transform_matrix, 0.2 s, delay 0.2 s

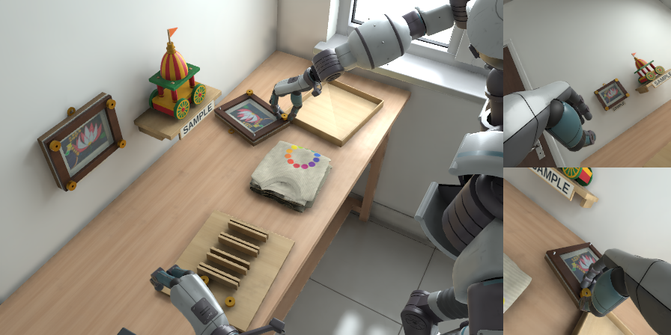R 728 -362 53, 5 1 -100, 99 15 5, 18, tips 22 38 154, 34 76 155, 9 77 156. L 533 472 247, 75 -15 -64, -63 13 -77, 24, tips 21 -35 153, 30 -80 155, 6 -80 155. Base. Camera 115 820 1112, 38 -60 -71, -85 -53 -1
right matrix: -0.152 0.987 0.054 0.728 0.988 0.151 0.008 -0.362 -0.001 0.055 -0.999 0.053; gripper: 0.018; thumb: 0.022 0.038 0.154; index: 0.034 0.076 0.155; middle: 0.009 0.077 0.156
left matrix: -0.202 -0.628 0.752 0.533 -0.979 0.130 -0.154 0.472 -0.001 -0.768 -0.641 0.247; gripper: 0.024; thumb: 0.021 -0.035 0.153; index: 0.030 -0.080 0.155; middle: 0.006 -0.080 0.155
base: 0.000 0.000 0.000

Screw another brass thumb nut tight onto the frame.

right matrix: -0.129 0.990 0.054 0.730 0.992 0.129 0.006 -0.361 -0.001 0.054 -0.999 0.052; gripper: 0.000; thumb: 0.025 0.068 0.142; index: 0.031 0.061 0.149; middle: 0.008 0.062 0.147
left matrix: -0.202 -0.628 0.752 0.534 -0.979 0.130 -0.155 0.472 -0.001 -0.767 -0.641 0.247
